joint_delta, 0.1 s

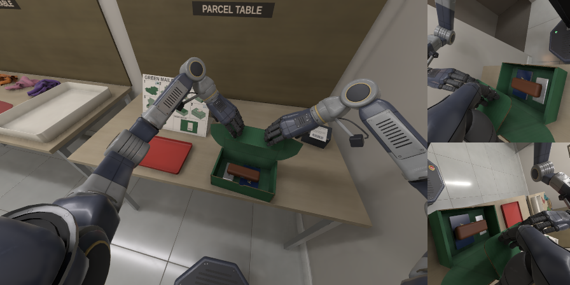R joints 45 81 -67 80 104 -83 -86, 545 -160 1055, 42 5 -91, -36 93 -11, 94, tips 15 -7 124, 21 101 125, 4 102 125, -13 101 122, -28 99 105. L joints 18 75 -48 62 88 -97 -97, 575 54 1055, 39 -17 -91, 60 79 11, 93, tips 15 6 124, 21 -99 125, 5 -105 125, -13 -100 122, -28 -99 105. Torso joints 588. Base. Head 11 46. Camera 113 15 1450, 68 13 -72, 19 -98 0

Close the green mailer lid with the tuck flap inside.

R494499501475515486461502t500497500i500503500m500504501r500504500l500504498 L490508502467509488462503t500504500i500494499m500496501r500495500l500497498 B500500500 E500500
